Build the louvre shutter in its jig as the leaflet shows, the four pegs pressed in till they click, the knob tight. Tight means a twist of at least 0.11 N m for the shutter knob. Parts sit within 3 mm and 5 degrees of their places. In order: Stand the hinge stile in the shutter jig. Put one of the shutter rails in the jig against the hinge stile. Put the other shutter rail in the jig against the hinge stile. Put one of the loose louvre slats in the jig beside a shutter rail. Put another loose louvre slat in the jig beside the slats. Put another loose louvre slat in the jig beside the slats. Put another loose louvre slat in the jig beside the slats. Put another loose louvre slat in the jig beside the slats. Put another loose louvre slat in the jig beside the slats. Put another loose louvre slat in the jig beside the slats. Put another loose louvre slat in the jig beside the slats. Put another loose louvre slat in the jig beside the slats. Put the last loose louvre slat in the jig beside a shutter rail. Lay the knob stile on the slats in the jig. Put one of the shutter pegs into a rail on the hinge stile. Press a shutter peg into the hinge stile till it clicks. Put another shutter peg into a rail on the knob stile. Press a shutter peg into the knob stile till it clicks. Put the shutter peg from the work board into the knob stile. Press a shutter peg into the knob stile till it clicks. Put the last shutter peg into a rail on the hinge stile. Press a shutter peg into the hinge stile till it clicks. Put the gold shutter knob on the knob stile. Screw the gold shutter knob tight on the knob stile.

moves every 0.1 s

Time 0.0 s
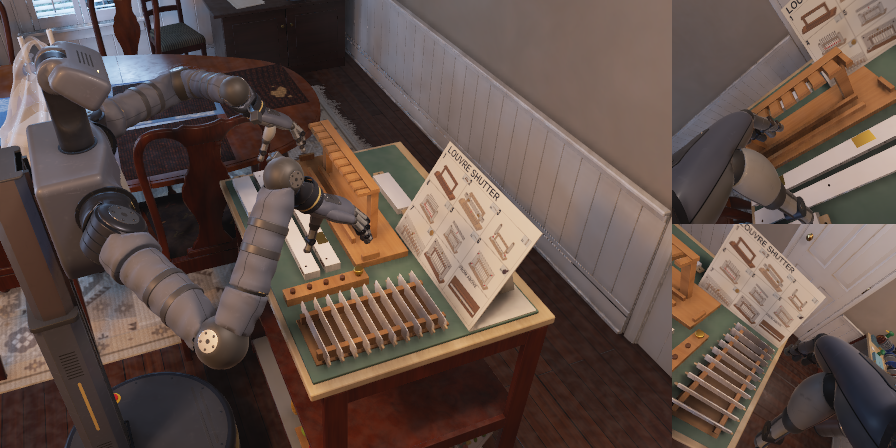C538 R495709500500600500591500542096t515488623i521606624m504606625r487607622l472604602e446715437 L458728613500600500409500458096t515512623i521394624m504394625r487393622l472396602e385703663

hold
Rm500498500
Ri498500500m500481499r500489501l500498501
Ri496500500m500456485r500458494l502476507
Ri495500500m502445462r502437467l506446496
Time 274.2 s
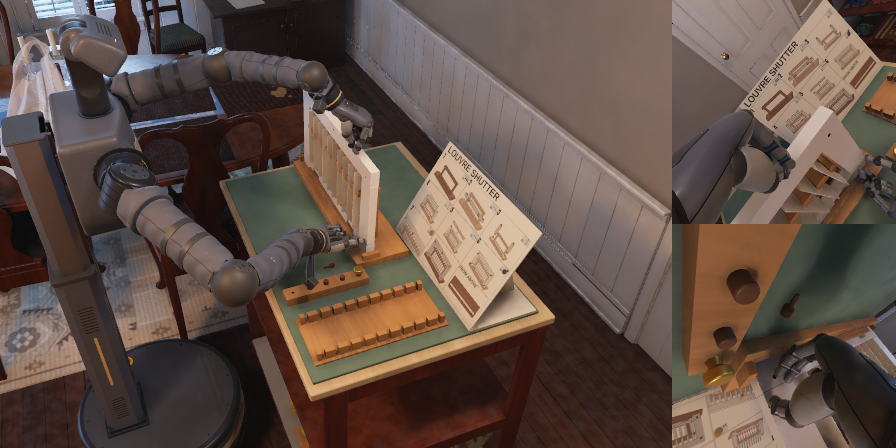C538 R508775577592514536464564568023t515528624i524566625m506566625r490540566l478539559e447718478 L507716596502600499400502500000t509457623i518455624m506456568r490459560l479460555e419682645

hold
R503502501
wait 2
R504502501
R506502502
R507502503
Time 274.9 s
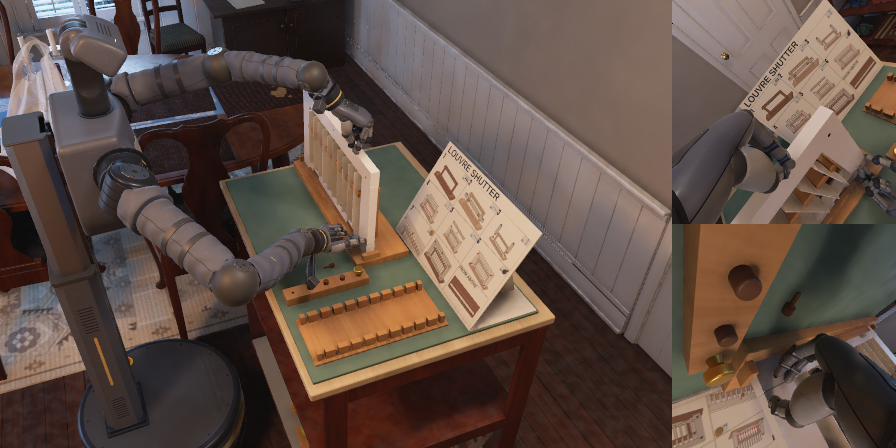C538 R509775577592514536464564568023t515528624i524566625m506566625r490540566l478539559e447718478 L507716596502600500400502500000t509457623i518455624m506456568r490459560l479460555e419682645

R508501504
R510499504
R511498505
Li501506498m500500499r500500499l500500499
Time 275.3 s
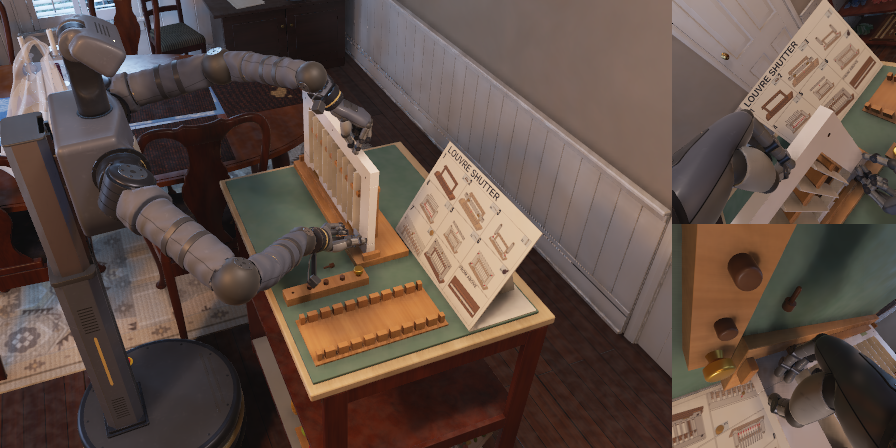C538 R509774577592514535464564568020t517530623i524566625m506566625r490540566l478539559e448717479 L507716596502600500400502500000t509457623i518455624m506456568r490459560l479460555e419682645

R506502503t497497501
R500505500
R493506497t497499500i500499500m500499500 Lt507492498
R488505495t499499500m500500501
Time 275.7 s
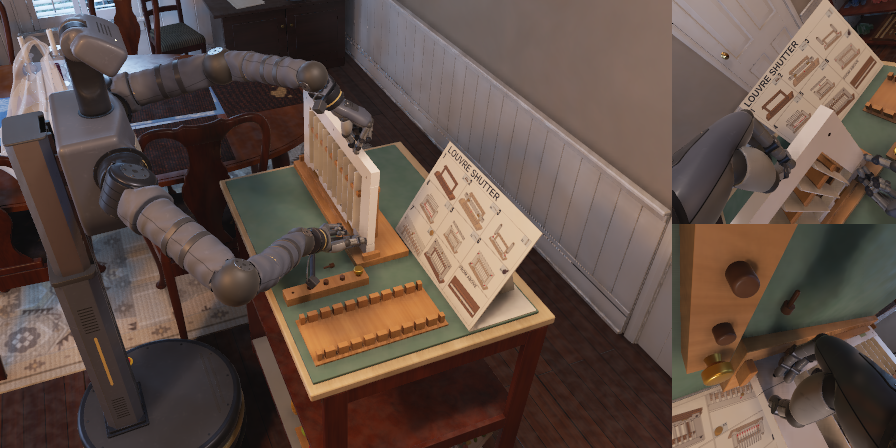C538 R508775577592514536464564568022t515528624i524566625m506566625r490540566l478539559e446718478 L507716597501600500400501500000t509457622i519455624m506456567r490459559l478460554e419682645

R484504494
R482507496
R486508498i500501500
hold
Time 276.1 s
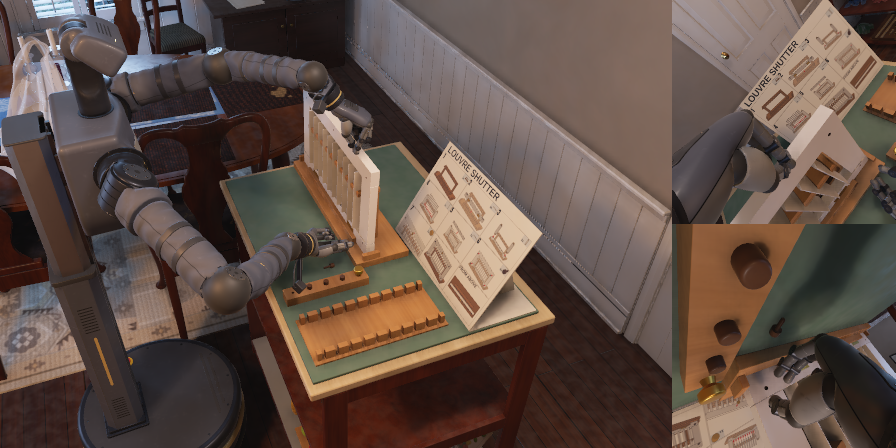C538 R500777574592514536464564568022t515528624i524565625m506566626r490540566l478539559e443720474 L507716597501600500400501500000t509457622i519455624m506456567r490459559l478460554e419682645

Lt507493498
R503502501
hold
R499503498499501503500 Lt507492498i500507497
R494504494497502507500 Lt507491498
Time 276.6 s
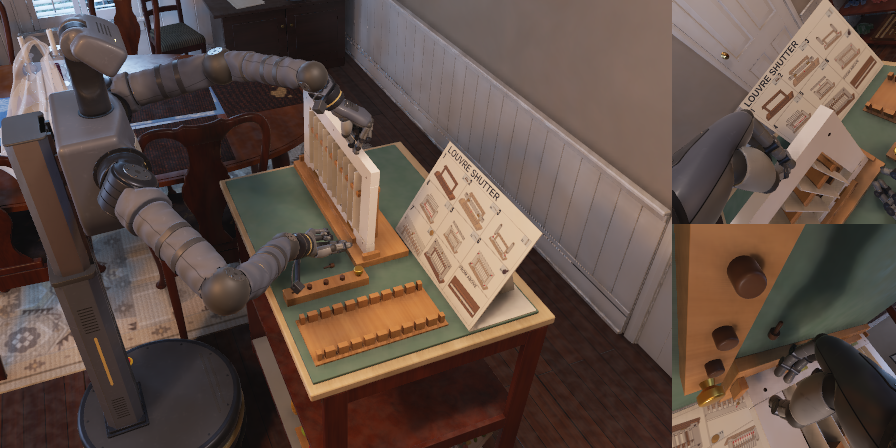C538 R499777574592516535463564568023t515528624i524566625m506566626r490540566l478539559e443719474 L507716596501600500400501500000t509457622i518455623m506456567r490459559l478460554e419682645

R489504491494502512500 Lm500500499
R485505490493503515500 Lt508493498i501505498
R484505489492503517500 Lt508495499i501503499
R486505489492503518500e505479502 Lm500500501
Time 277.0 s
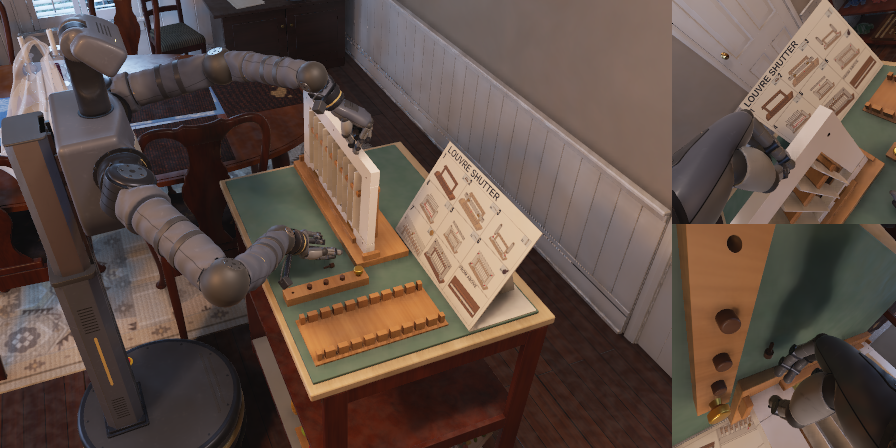C538 R492779569588537529453562563023t515528624i524566625m506566626r490540566l478539559e443711472 L507716596501600500400501500000t508457622i518455623m506456566r490459559l478460554e419682644

R488503490492503518500e505480502 Lt508492498i501505498
R489501490492502518500e504484503 Lt507492498
R490500489492501518500e502486500
R492498488493501518500e502487501
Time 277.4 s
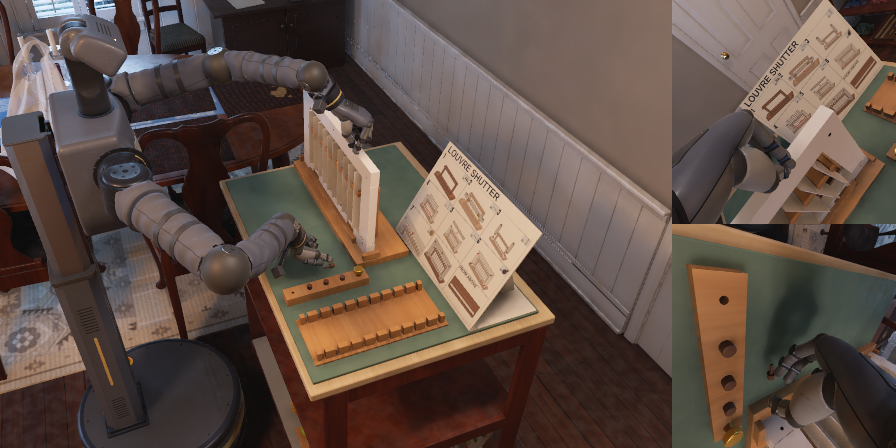C538 R485780563576561521440555558023t515528624i524566625m506566626r490540566l478539559e445704473 L507716597502600500400502500000t509457623i519455624m506456567r490459559l478460554e419682645

R494497487493500518500e501491501
R496495486493499519500e501492500
R497494485494497519500
R499494485495497519500
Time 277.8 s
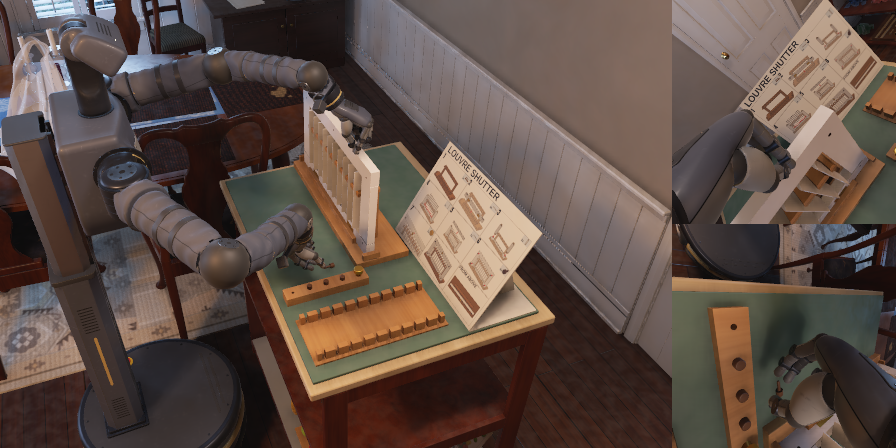C538 R481778556557581515426543551023t515528624i524566625m506566626r490540566l478539559e445700472 L507716597501600500400501500000t509457623i519455624m506456567r490459559l478460554e419681645

R500495484495497518500
R501495484495496518500
R501497485495496519500
R501498487494497519500
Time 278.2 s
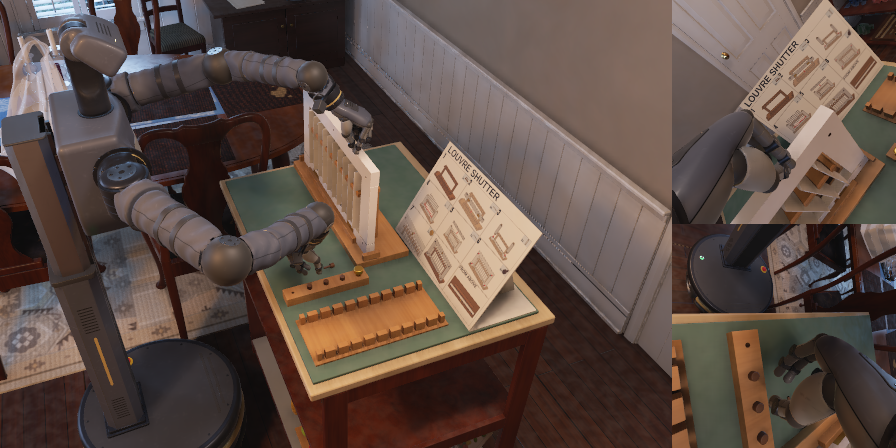C538 R478776549532594511414524544023t515528624i524566625m506566626r490540566l478539559e446700474 L507716597502600500400502500000t509457623i519455624m506456567r490459559l478460554e419682645

R502500489494498518500
R503502492494498518500
R503503495494498516500e516500519
R504503498494499513500
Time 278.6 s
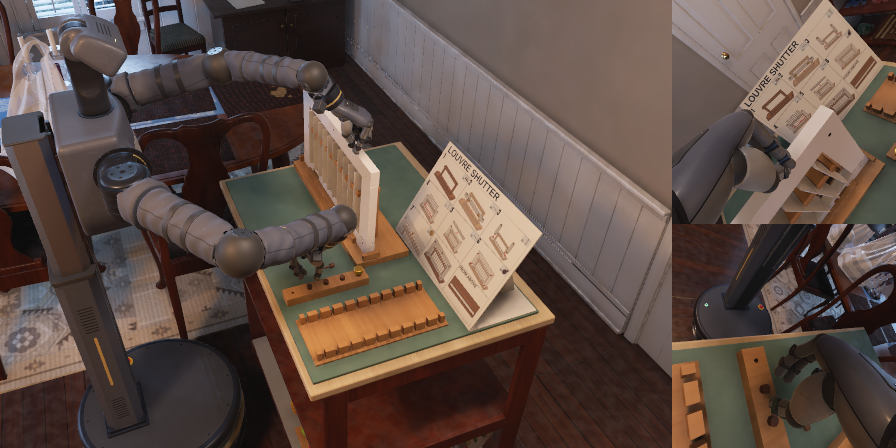C538 R477775545507600504408505540023t515528624i524566625m506566626r490540566l478539559e452700481 L507716597502600500400502500000t509457623i519455624m506456567r490459559l478460554e419682645

R504502500496500508500
R503503501498500504500
hold
hold
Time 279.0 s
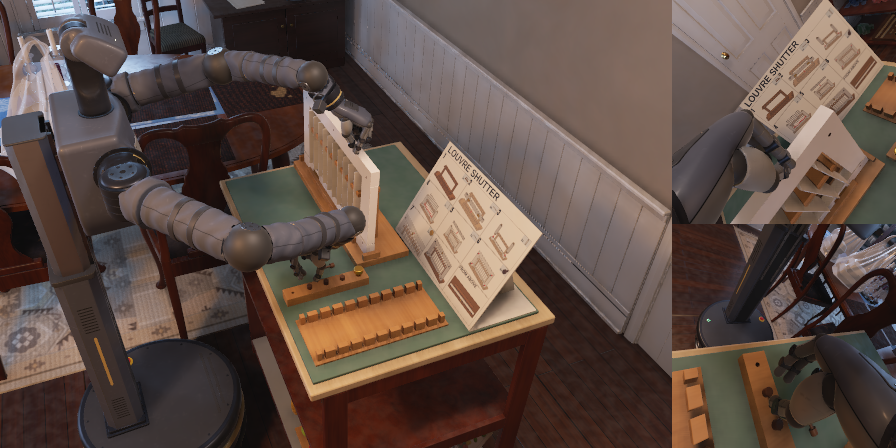C538 R477776544500600500408500540023t515528624i524566625m506566626r490540566l478539559e454701484 L507716597501600500400501500000t509457623i519455624m506456567r490459559l478460554e419682645

hold
R503508500
R504514500
R503517500500499500500
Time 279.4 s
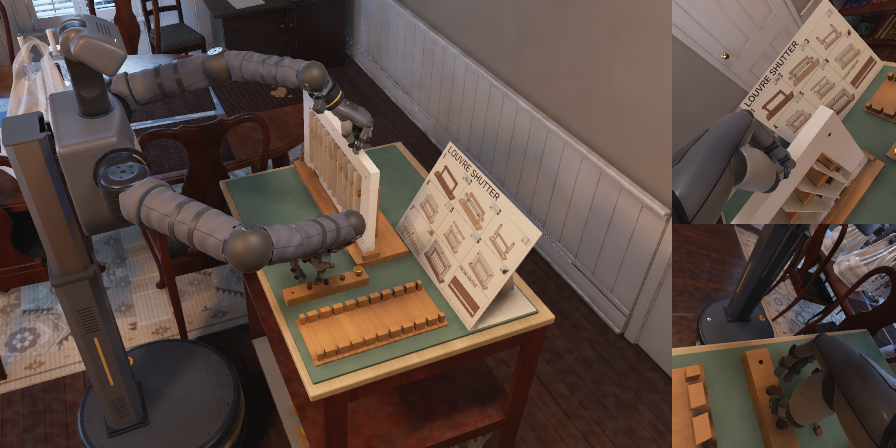C538 R477779544500600500408500540023t515528624i524566625m506566626r490540566l478539559e454702485 L507716597501600500400501500000t509457623i519455624m506456567r490459559l478460554e419682645

R503516501
R503513501
R503509501
R503505500
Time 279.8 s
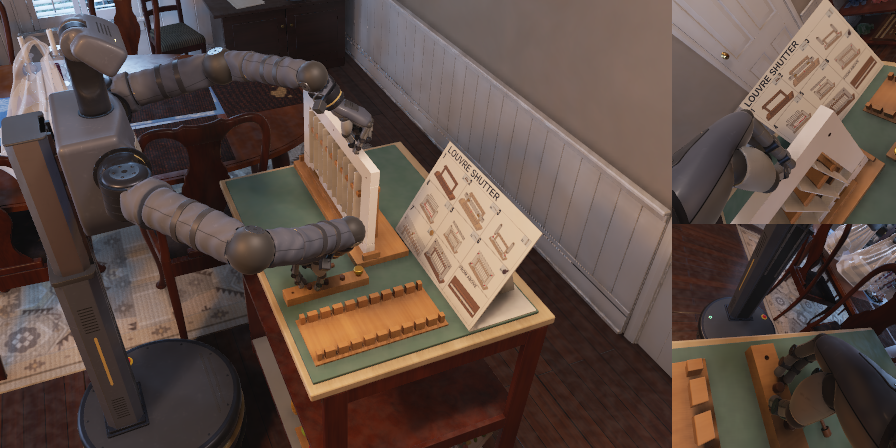C538 R477783544500600500408500539023t515528624i524566625m506566626r490540566l478539559e455704486 L507716597501600500400501500000t509457623i519455624m506456567r490459559l478460554e419682645

hold
Rm500500499
R503503501
Rt500503500i500496500m500495499
Rt500509500i500490500m500493500
Rt500502500i500499500m501500500
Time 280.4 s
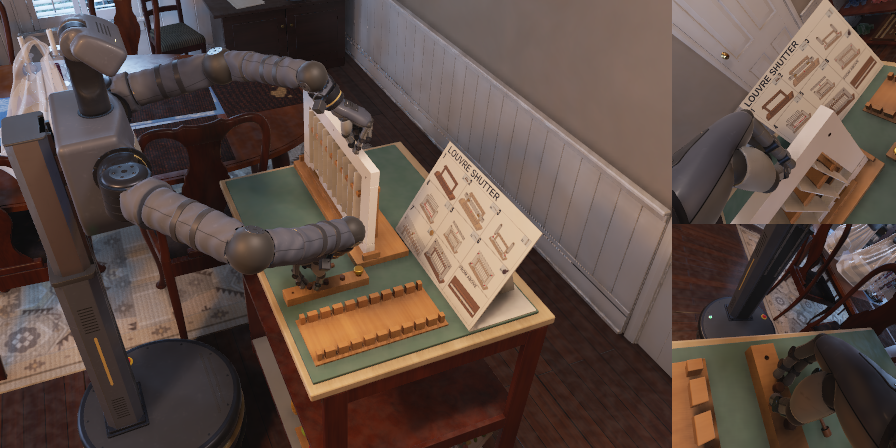C538 R477783544500600500408500539013t515533624i524561626m506561625r490540566l478539559e455704486 L507716597502600500400502500000t509457623i519455624m506456567r490459559l478460554e419682645

Rt501507498i499497499m500498499r500500499l501500499
Rt501511496i499495498m500495498r500500497l501500497
Rt501512496m499493498
Rt501509498r500500497
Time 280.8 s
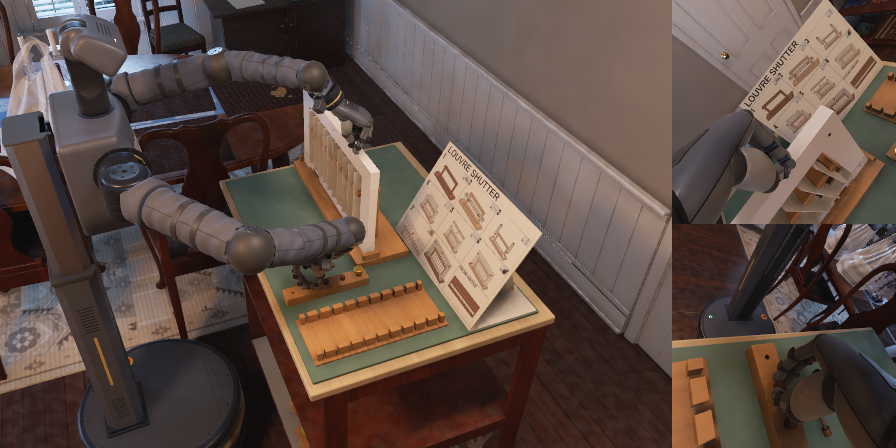C538 R477783544500600500408500539005t516538622i524559624m506559624r490540563l479539557e455704486 L507716597501600500400501500000t509457623i519455624m506456567r490459559l478460554e419682645

Rr500500497l500500498
Rl500500498
R502499501r500500497l500501498
R502497501i499496499m500496499r500501497l501501498
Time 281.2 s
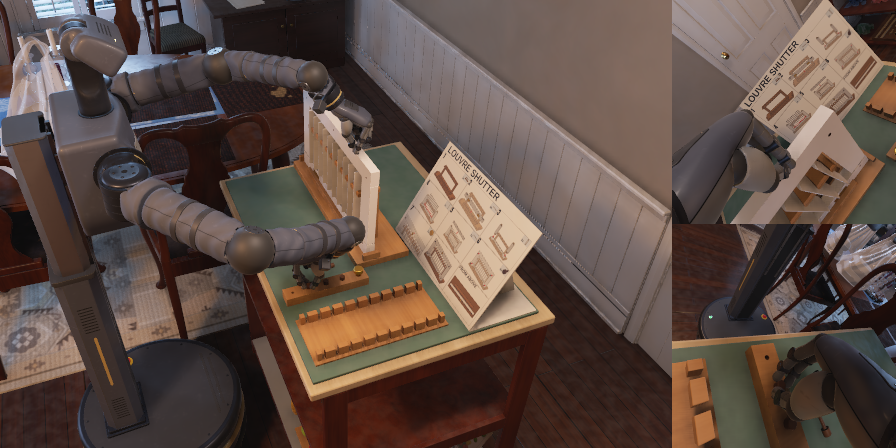C538 R477783544500600500408500539005t516539623i524559625m506559624r490540560l479540554e455704486 L507716597501600500400501500000t509457623i519455624m506456567r490459559l478460554e419682645

R503493501
R503490500t500507498m500495499r500501498l500501498
R503487501
R503485501500501499500e498490495
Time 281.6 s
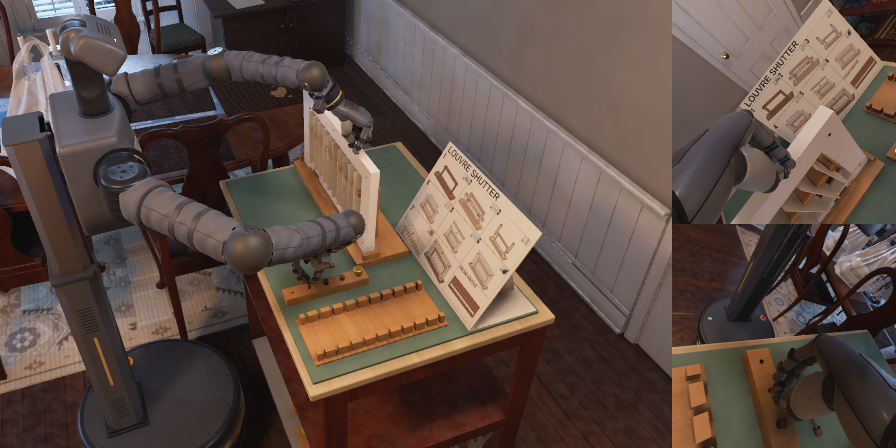C538 R477777544501600500408501539005t516538623i523558625m506559625r490541558l479541552e454702484 L507716597501600500400501500000t509457623i519455624m506456567r490459559l478460554e419682645

R501489503502502494500t500509497i499495499m500495498r499501498l500501499
R499495505504502487500
R498499507504503484500
R498501509505504483500m500494498r500502499
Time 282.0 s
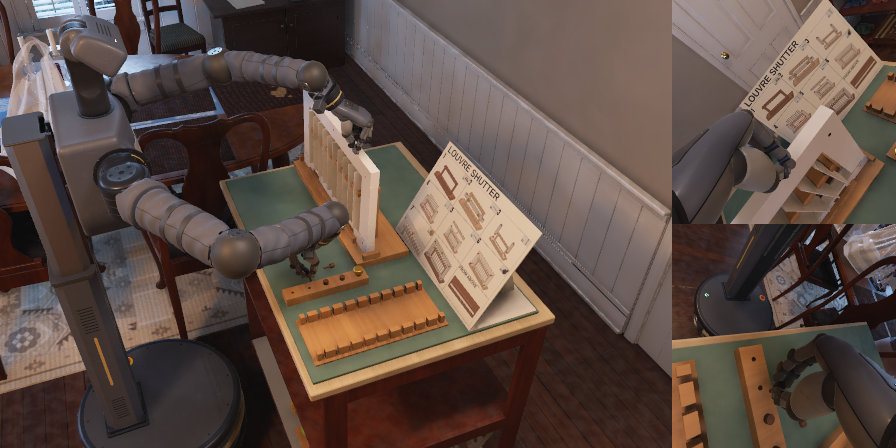C538 R476775546520598505411516543005t516538623i523558625m506559625r490542556l478542551e449699478 L507716597501600500400501500000t509457623i519455624m506456567r490459559l478460554e419682645

R500503511505504483500
R502503512505504484500
R503504513505503484500
R504505514505503483500
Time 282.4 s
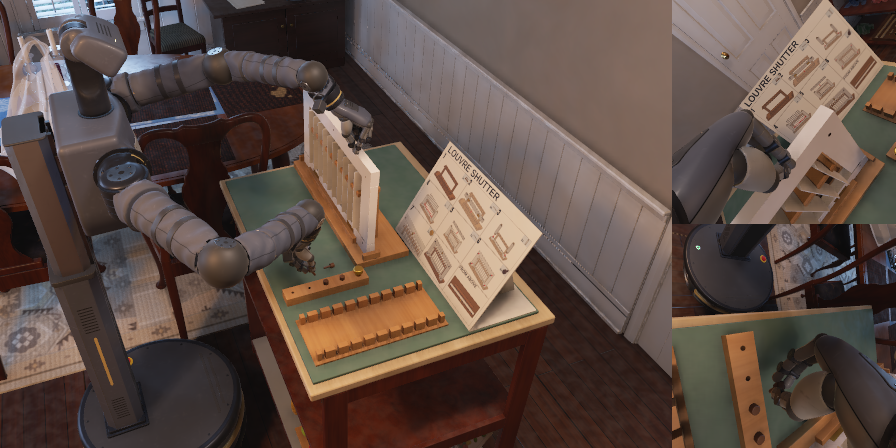C538 R477775551542590510419532549004t516538623i523558625m506558625r490543556l478542551e444699472 L507716597501600500400501500000t509457623i519455624m506456567r490459559l478460554e419682645

R506506515506503483500
R507507516506502483500e498501497
R509507517506501484500e501500501
R511506518506500484500
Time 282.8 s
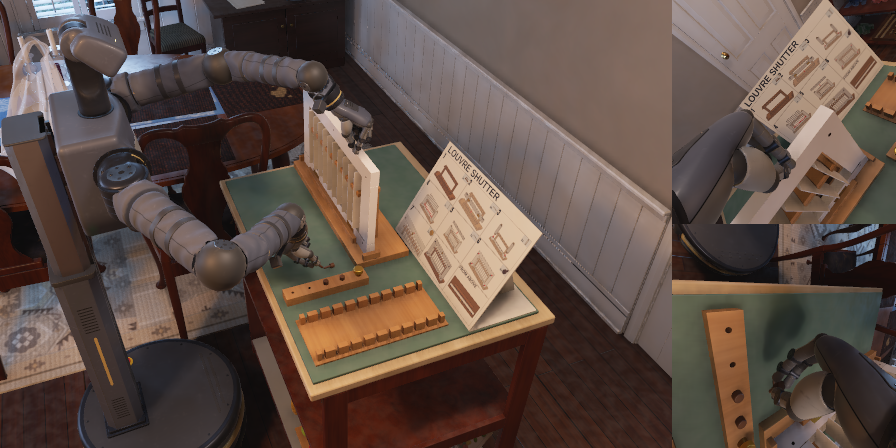C538 R480776558564576515431547555004t516538623i523558625m506558625r490543556l478542551e443700471 L507716597501600500400501500000t509457623i519455624m506456567r490459559l478460554e419682645

R513507518507500483500
R515507518507499483500
R517507517507498484500
R518507516507497484500
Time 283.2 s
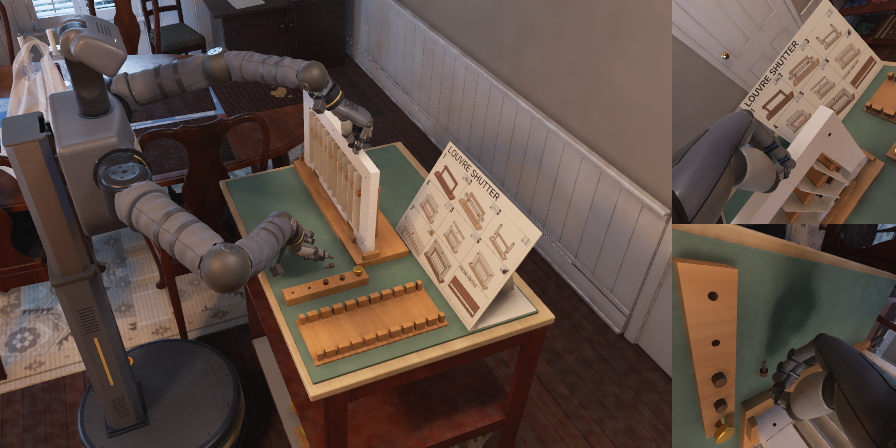C538 R486778567581553525444557561004t516538623i523558625m506558625r490543556l478542551e445704473 L507716597501600500400501500000t509457623i519455624m506456567r490459559l478460554e419682645

R520506516507496484500
R522505515507496484500
R525504513507496484500t499509497m500494497
R527504512507497484500
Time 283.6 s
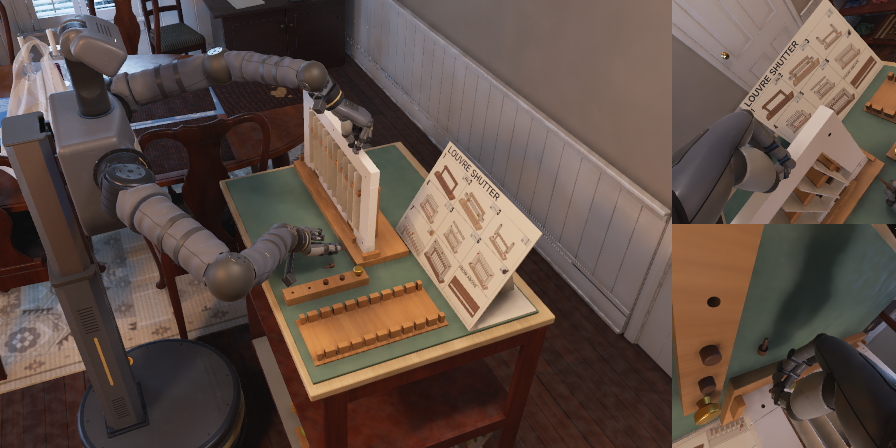C538 R495778573589529534455562564004t515538623i523558625m506558625r490543556l478542551e446711475 L507716597501600500400501500000t509457623i519455624m506456567r490459559l478460554e419682645

R525504510506498486500
R521504507504499490500
R514503504502500494500
R508503501
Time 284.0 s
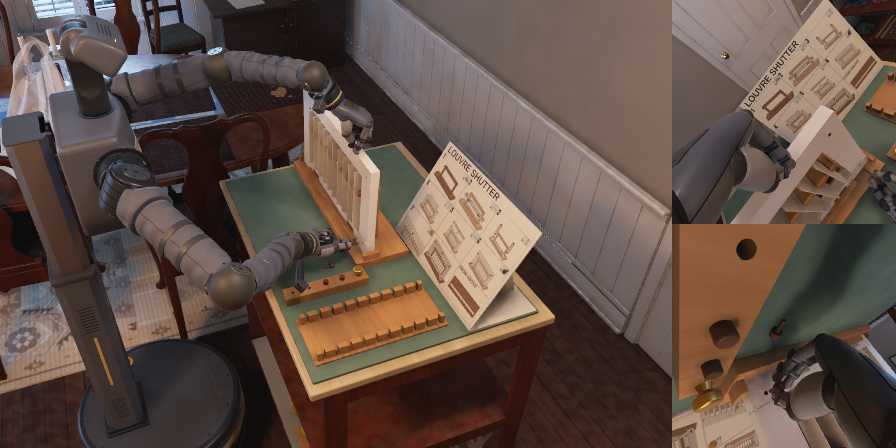C538 R501778576592516537462564567004t515538623i523558625m506558625r490543556l478542551e445719476 L507716597501600500400501500000t509457623i519455624m506456567r490459559l478460554e419682645

hold
hold
R506502502500500501500
R508502503499501502500
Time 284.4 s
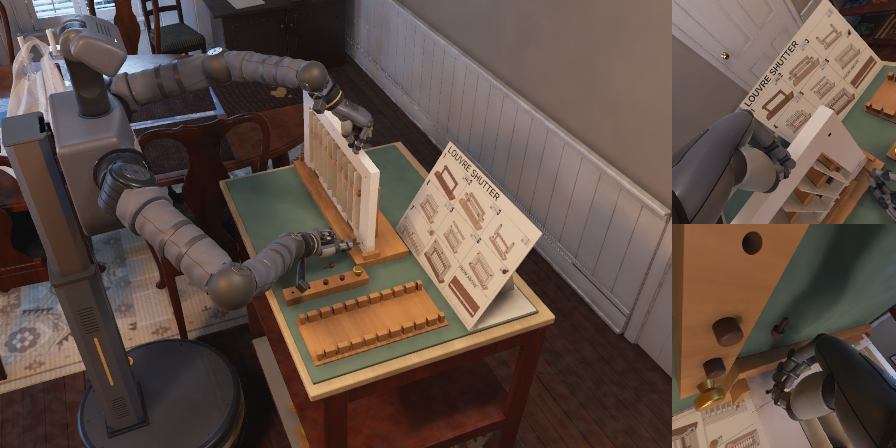C538 R502778576592516536462564567004t515538623i523558625m506558625r490543556l478542551e445719476 L507716597501600500400501500000t509457623i519455624m506456567r490459559l478460554e419682645

R509502504
R508503503
R507504502
R507503502
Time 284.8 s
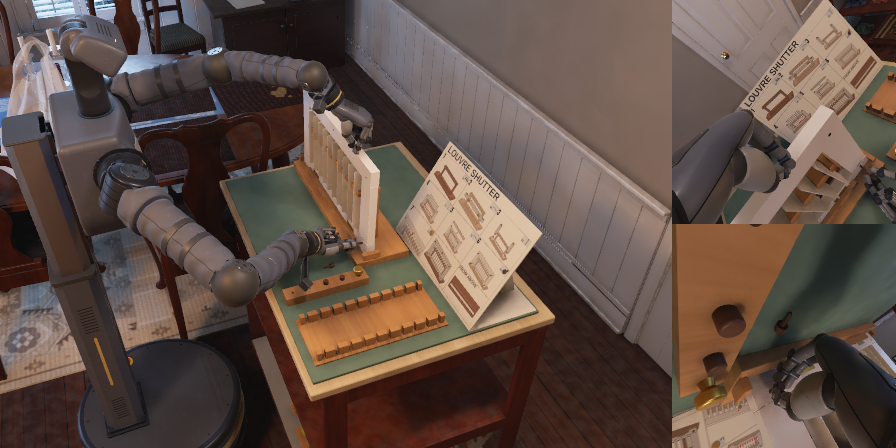C538 R504778577592517536462564567004t515538623i523558625m506558625r490543556l478542551e447719478 L507716597501600500400501500000t509457623i519455624m506456567r490459559l478460554e419682645

hold
hold
hold
R504503501t500515494i499494498m500492496
R505503502t500517493i499493497m500491495
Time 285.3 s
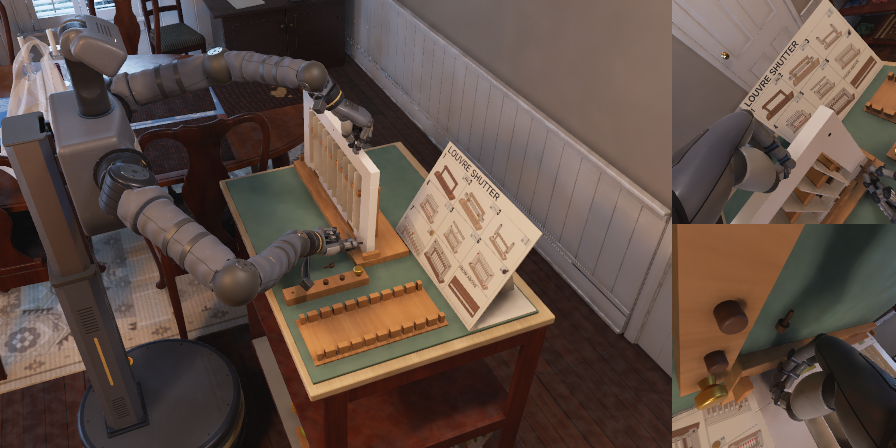C538 R505779578592517536462564567004t515538623i523557625m506558625r490543556l478542551e447719479 L507716597501600500400501500000t509457623i519455624m506456567r490459559l478460554e419682645

R506504502t500518493i499492497m500490495
R507504502
R508503503
R510503503
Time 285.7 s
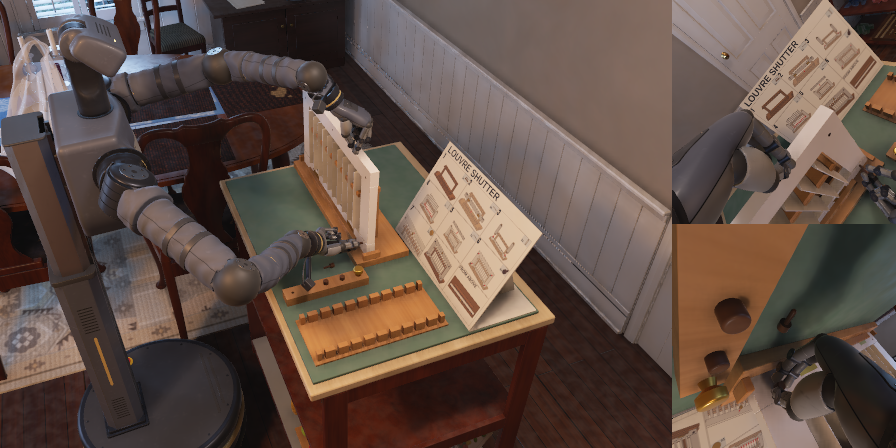C538 R505779578592517536462564567003t515539623i524557625m506558624r490543556l478542551e448719479 L507716597501600500400501500000t509457623i519455624m506456567r490459559l478460554e419682645

R511503503
R512502504
hold
hold
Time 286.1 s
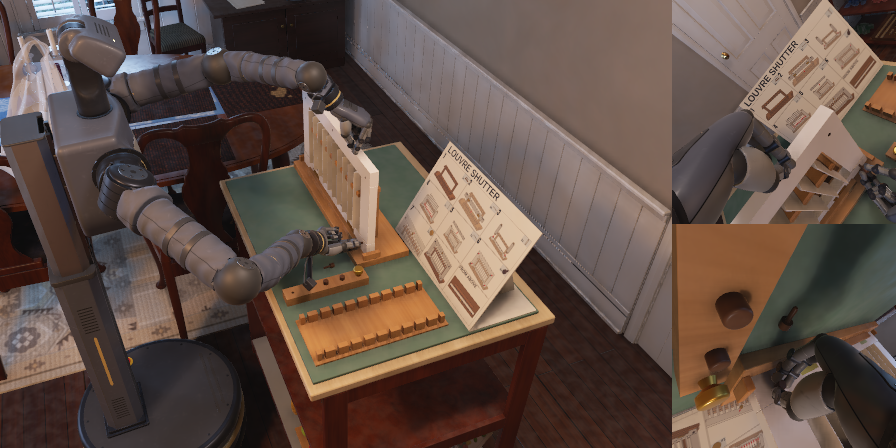C538 R506779578592517536462564567003t515539623i524557625m506558624r490543556l478542551e448719480 L507716596502600500400502500000t509457623i519455624m506456567r490459559l478460554e419682645

R508503502
R506503501
hold
R506502502
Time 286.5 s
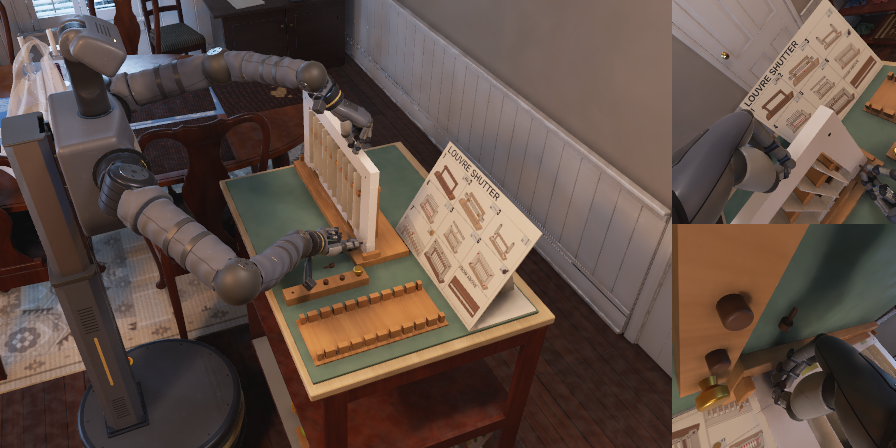C538 R506779578592517536462564567003t515539623i524557625m506558624r490543556l478542551e448719480 L507716597501600500400501500000t509457623i519455624m506456567r490459559l478460554e419682645

R506502502
hold
hold
R508503501
R509502501
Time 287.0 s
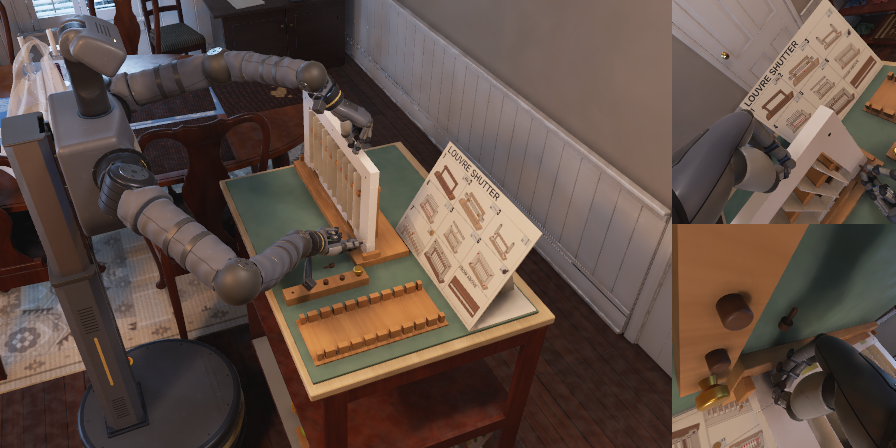C538 R506779578592517536462564567003t515539623i524557625m506558624r490543556l478542551e448719480 L507716597501600500400501500000t509457623i519455624m506456567r490459559l478460554e419682645

R510501502
R510500503
R507502505
R506502506t501518493
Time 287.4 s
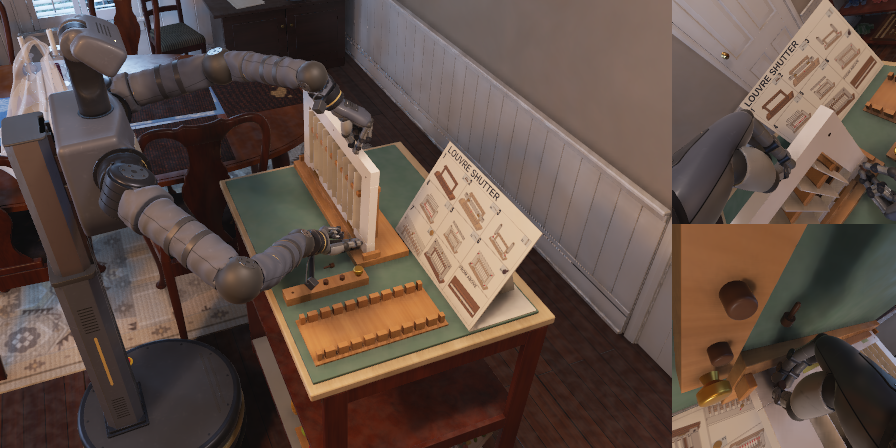C538 R507779579592517536462564567003t515539623i524557625m506558624r490543556l478542551e449719480 L507716597501600500400501500000t509457623i519455624m506456567r490459559l478460554e419682645

R506504506
R506505505
R507505503
R507505501500500501500
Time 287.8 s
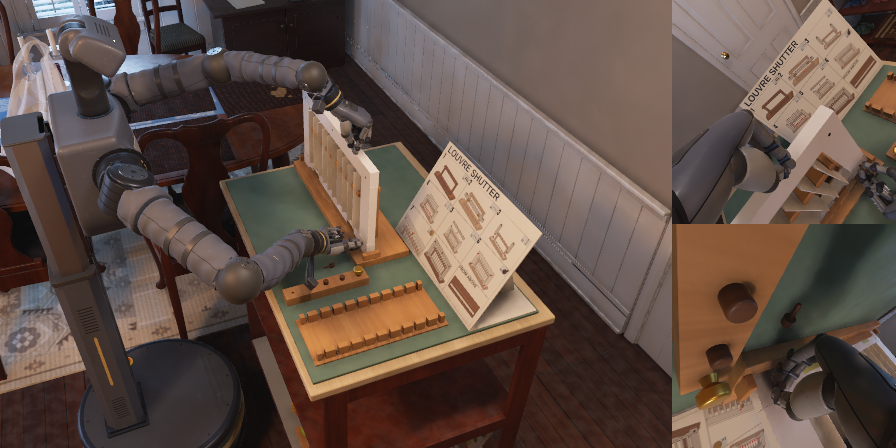C538 R507779579592517536462564567003t516538623i524556625m506557624r490543556l478542551e449719481 L507716596501600500400501500000t509457623i519455624m506456567r490459559l478460554e419682645

R508504501
R508502500
R507500501
R507500503
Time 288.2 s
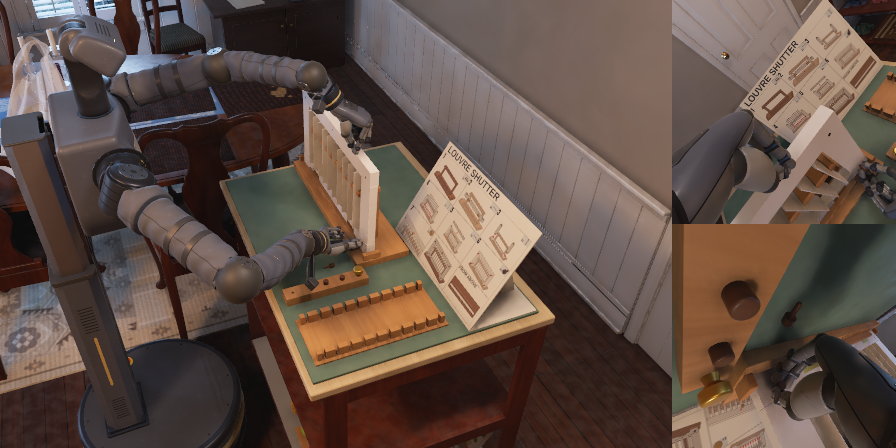C538 R508779578592517536462564567003t516539623i524557625m506558624r490543556l478542551e449719480 L507716597502600500400502500000t509457623i519455624m506456567r490459559l478460554e419682645

R505502503
R503503502
R502504501
R500504501
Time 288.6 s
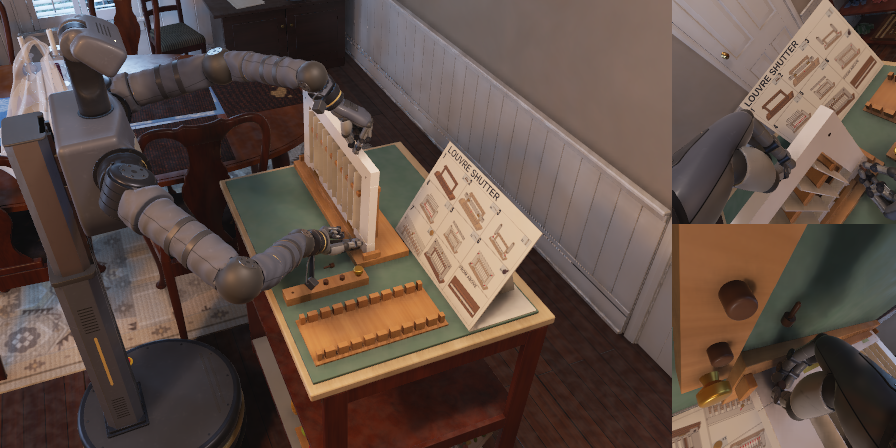C538 R507779578592517535462564567003t516539623i524557625m506558624r490543556l478542551e449719480 L507716597501600500400501500000t509457623i519455624m506456567r490459559l478460554e419682645

R500503501
hold
hold
Rt500509497i499496499m500495498
Rt500499500i500499500m500499500
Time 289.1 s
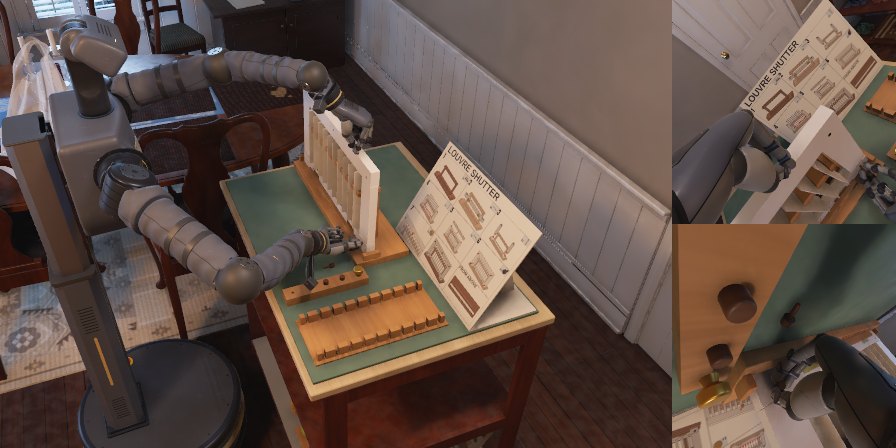C538 R507779578592517535462564567004t516538623i524557625m506558625r490543556l478542551e448719480 L507716597501600500400501500000t509457623i519455624m506456567r490459559l478460554e419682645

Rt500499500i500501500m500501500
Rt500498500i500503500m500503500
Rt500498500i500504500m500505500
Rt500494500i500506500m500507500r500499502l500499501
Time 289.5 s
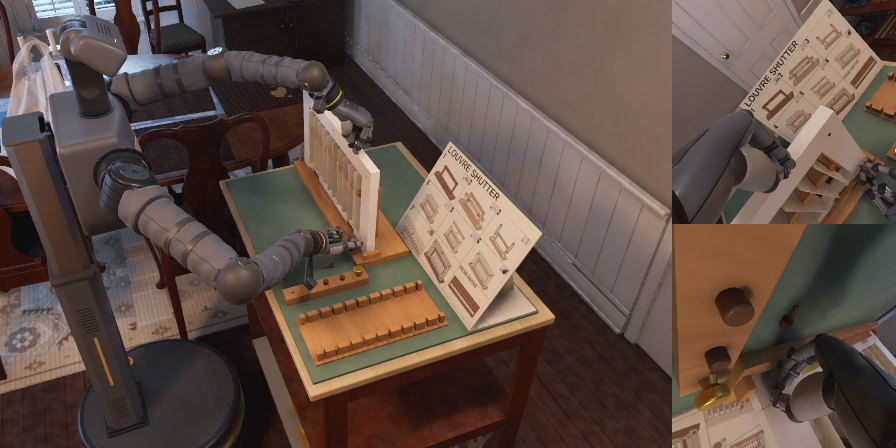C538 R507779579592517535462564567011t516534624i524560625m506562625r490543556l478542551e448719480 L507716597501600500400501500000t509457623i519455624m506456567r490459559l478460554e419682645

Rt499493500i500505500m500505500r500496503l501498505
Ri499504500r500499505l500499503
Rr500499503l501498505
Rr500501505l500499504
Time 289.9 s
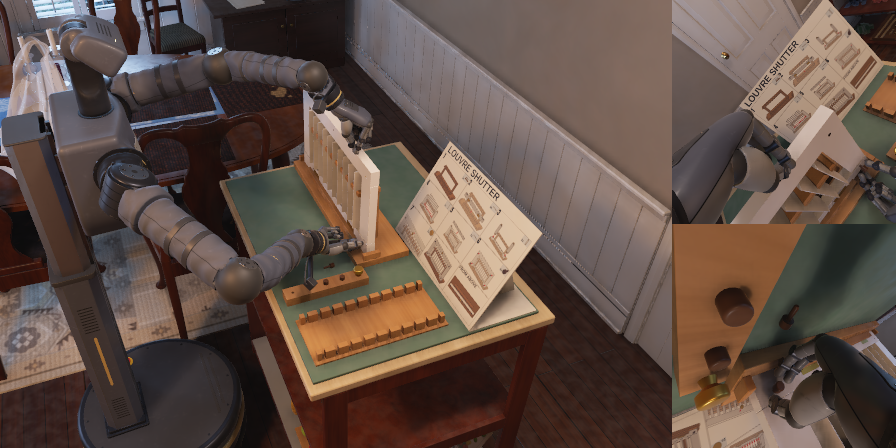C538 R507779579592517535462564567022t515528624i523565625m506566625r490541561l479540556e448719480 L507716597501600500400501500000t509457623i519455624m506456567r490459559l478460554e419682645

R501502500r500499505
R496502498r500499505
R493501497r500500502l501500501
R493499496r500500501
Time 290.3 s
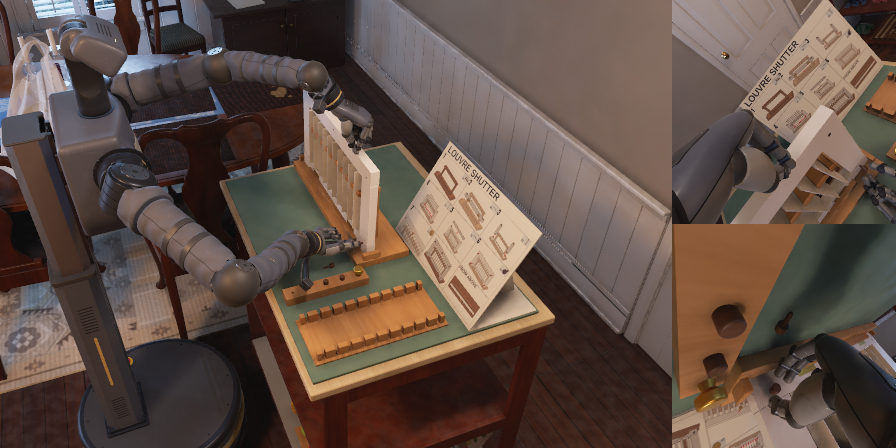C538 R504779577592517535462564567022t515528624i523565625m506566625r490540566l479539559e447719479 L507716597501600500400501500000t509457623i519455624m506456567r490459559l478460554e419682645

R496496496
R501493495l500500501
R506492497
R509494500
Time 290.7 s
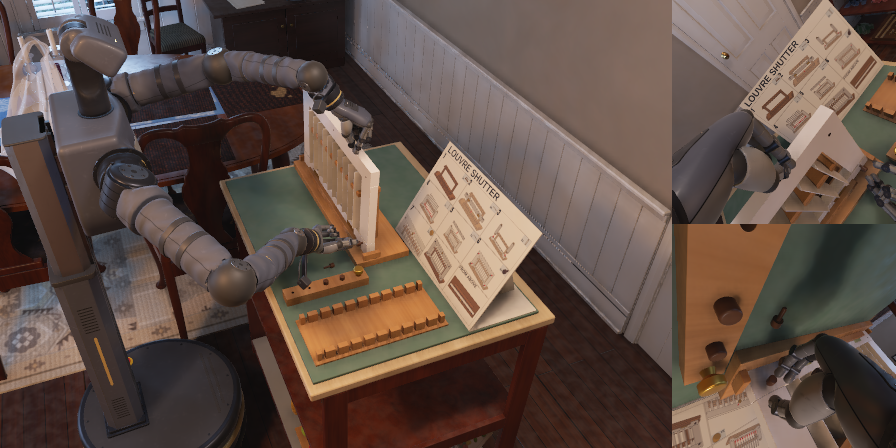C538 R503775575592517535462564567022t515528624i523565625m506566625r490540566l479539560e446716476 L507716597501600500400501500000t509457623i519455624m506456567r490459559l478460554e419682645

R510498501
R510501502
R509502503
R509503504
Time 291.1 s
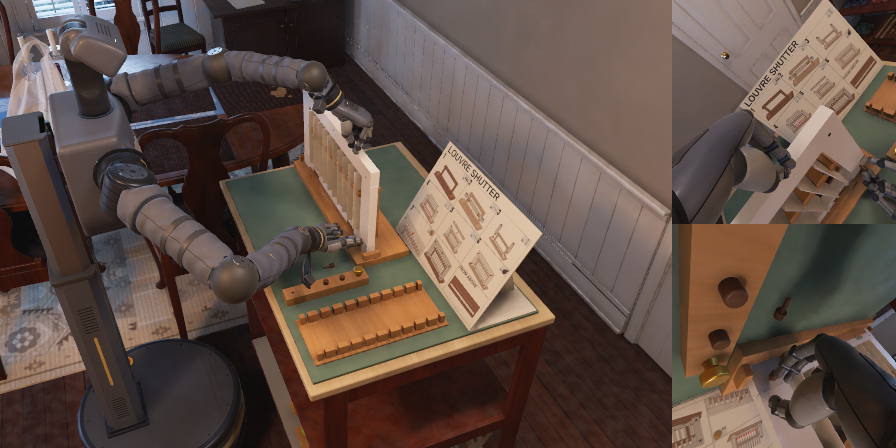C538 R506774576592518536462564567022t515528624i523564625m506566625r490540566l479539560e447715477 L507716597501600500400501500000t509457623i519455624m506456567r490459559l478460554e419682645

R509502503m500500501
Ri501502501
Ri501503501
Ri501503502
Ri501504502
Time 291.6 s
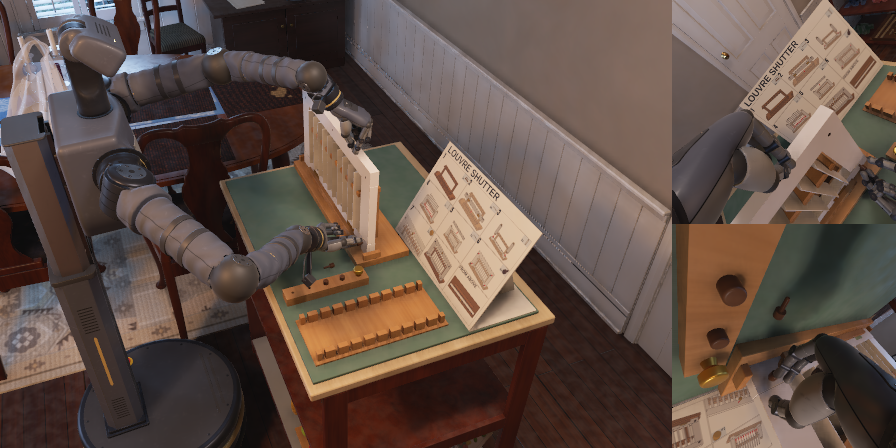C538 R506774576592518536461563567021t515528624i524563625m506566626r490540566l479539560e447715478 L507716597501600500400501500000t509457623i519455624m506456567r490459559l478460554e419682645

R509503501
R511504501i500505502
R512504501i500505501
R513504501i500505501
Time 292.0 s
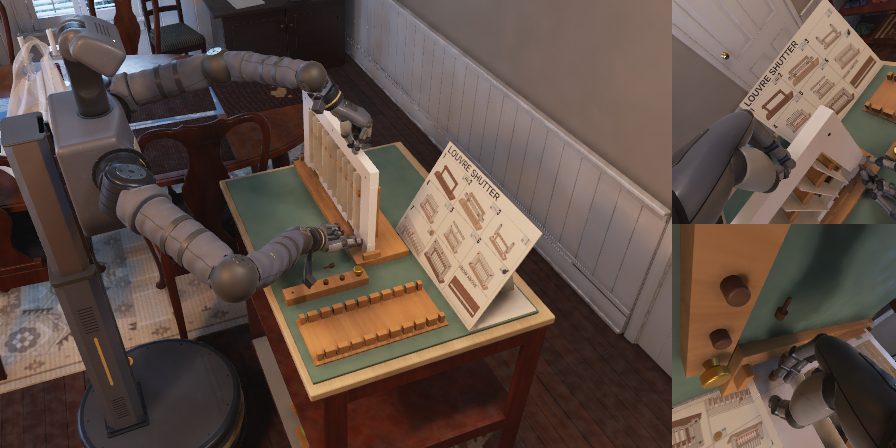C538 R506775576592518536461563567022t515528624i523564625m506566626r490540566l479539560e447715478 L507716596502600500400502500000t509457623i519455624m506456567r490459559l478460554e419682645

R515504502
R517503503i501505501
R515504503i501505501
Ri502507502
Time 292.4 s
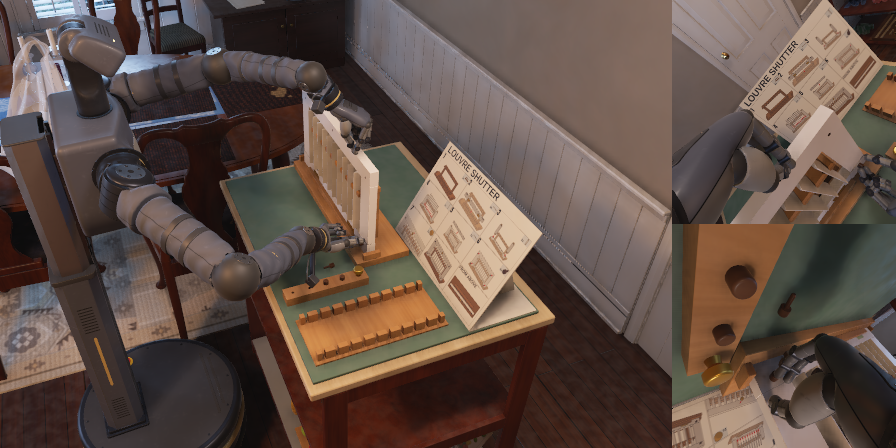C538 R508775576591518537461563567021t515528624i523564625m506566626r490540566l479539560e448715479 L507716596502600500400502500000t509457623i519455624m506456567r490459559l478460554e419682645

R510502501
R505502500i502507502
R498502499
R491502498
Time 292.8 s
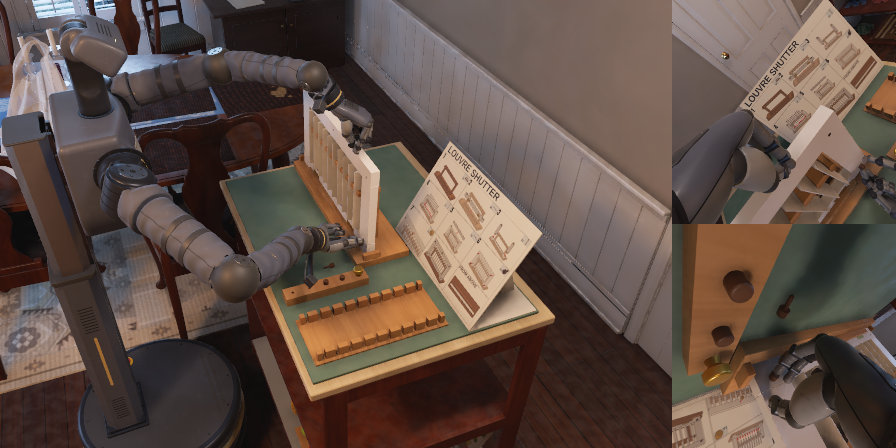C538 R507775576592518536462564567024t515528624i525570626m506566626r490540566l479539560e447715478 L507716597502600500400502500000t509457623i519455624m506456567r490459559l478460554e419682645

R485503496i500498500
R481506496i499496499
R485507497i499496499
Ri499497499
